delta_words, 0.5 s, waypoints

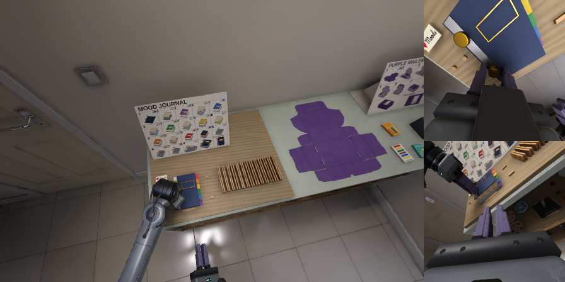R -45 818 -51, -21 26 94, 87 48 6, 13. L -157 816 132, 0 100 1, 78 0 -62, 33. Base. Head 0 62. Camera 1689, 0 88 47, 100 0 0

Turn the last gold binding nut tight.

R right 0 L right 0 ccw 60 B500500500
